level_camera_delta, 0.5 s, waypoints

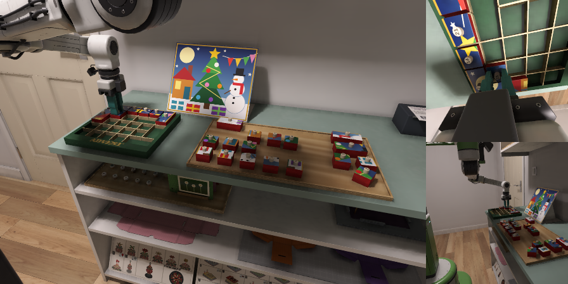R -358 414 902, 0 100 0, -27 0 -96, 21. Base. Camera 467, 0 52 85, 100 0 0

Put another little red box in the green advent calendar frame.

R502486499500502500508 B500500500
